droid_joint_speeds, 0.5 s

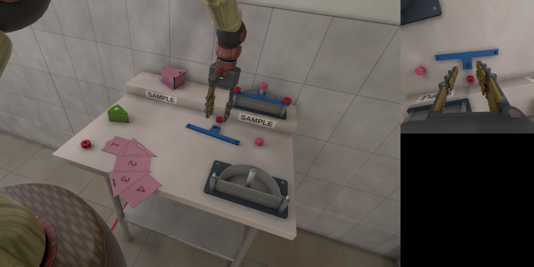R joints 1 43 3 90 0 45 -8, 692 -8 81, -2 0 -100, -13 99 0, 50. Torso joints 256. Camera 111 -290 515, 66 39 -64, 57 -82 8

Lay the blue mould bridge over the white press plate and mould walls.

[0.00, 0.00, 0.00, -0.01, 0.02, -0.02, -0.09, 0.62, 0.000]
